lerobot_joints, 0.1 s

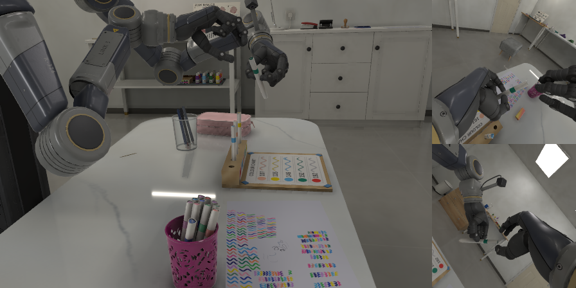R joints 10 33 -76 118 -38 -74 38, 462 65 339, 79 3 -62, 54 44 72, 31, tips 15 22 125, 24 67 126, 6 68 126, -10 40 66, -22 39 60. L joints 44 47 -53 81 89 -77 14, 510 88 262, -40 -74 -55, -91 41 11, 1, tips 16 -34 106, 18 -55 109, 6 -45 64, -11 -43 57, -22 -41 51. Torso joints 378. Base. Camera 550 -766 404, -16 93 -33, 99 15 -3
{"right_j1.pos": 9.7, "right_j2.pos": 33.0, "right_j3.pos": -76.2, "right_j4.pos": 118.3, "right_j5.pos": -37.9, "right_j6.pos": -73.9, "right_j7.pos": 37.6, "right_grip.pos": 32, "right_thumb_x.pos": 15.1, "right_thumb_y.pos": 21.5, "right_thumb_z.pos": 124.8, "right_index_x.pos": 23.6, "right_index_y.pos": 67.5, "right_index_z.pos": 125.6, "right_middle_x.pos": 6.1, "right_middle_y.pos": 67.9, "right_middle_z.pos": 125.7, "right_ring_x.pos": -9.8, "right_ring_y.pos": 40.4, "right_ring_z.pos": 66.1, "right_little_x.pos": -21.6, "right_little_y.pos": 39.2, "right_little_z.pos": 59.5, "left_j1.pos": 43.6, "left_j2.pos": 46.5, "left_j3.pos": -52.5, "left_j4.pos": 80.9, "left_j5.pos": 89.4, "left_j6.pos": -77.5, "left_j7.pos": 14.5, "left_grip.pos": 1, "left_thumb_x.pos": 16.1, "left_thumb_y.pos": -34.3, "left_thumb_z.pos": 106.4, "left_index_x.pos": 18.4, "left_index_y.pos": -55.4, "left_index_z.pos": 109.3, "left_middle_x.pos": 6.4, "left_middle_y.pos": -44.7, "left_middle_z.pos": 63.7, "left_ring_x.pos": -10.5, "left_ring_y.pos": -42.6, "left_ring_z.pos": 56.8, "left_little_x.pos": -21.8, "left_little_y.pos": -41.4, "left_little_z.pos": 51.5, "t1.pos": 377.9, "forward.pos": 0.0, "left.pos": 0.0, "turn_left.pos": 0.0}

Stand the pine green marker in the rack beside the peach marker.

{"right_j1.pos": 10.6, "right_j2.pos": 33.4, "right_j3.pos": -70.5, "right_j4.pos": 120.6, "right_j5.pos": -27.0, "right_j6.pos": -73.1, "right_j7.pos": 38.4, "right_grip.pos": 29, "right_thumb_x.pos": 15.2, "right_thumb_y.pos": 24.6, "right_thumb_z.pos": 124.8, "right_index_x.pos": 23.6, "right_index_y.pos": 67.5, "right_index_z.pos": 124.6, "right_middle_x.pos": 6.1, "right_middle_y.pos": 66.8, "right_middle_z.pos": 125.7, "right_ring_x.pos": -9.8, "right_ring_y.pos": 39.4, "right_ring_z.pos": 66.1, "right_little_x.pos": -21.4, "right_little_y.pos": 39.3, "right_little_z.pos": 59.5, "left_j1.pos": 43.8, "left_j2.pos": 46.3, "left_j3.pos": -52.4, "left_j4.pos": 81.1, "left_j5.pos": 89.4, "left_j6.pos": -77.4, "left_j7.pos": 14.1, "left_grip.pos": 0, "left_thumb_x.pos": 16.1, "left_thumb_y.pos": -39.1, "left_thumb_z.pos": 103.8, "left_index_x.pos": 19.5, "left_index_y.pos": -50.0, "left_index_z.pos": 106.2, "left_middle_x.pos": 6.4, "left_middle_y.pos": -44.8, "left_middle_z.pos": 63.9, "left_ring_x.pos": -10.6, "left_ring_y.pos": -42.6, "left_ring_z.pos": 56.7, "left_little_x.pos": -21.3, "left_little_y.pos": -41.4, "left_little_z.pos": 51.6, "t1.pos": 377.8, "forward.pos": 0.0, "left.pos": 0.0, "turn_left.pos": 0.0}
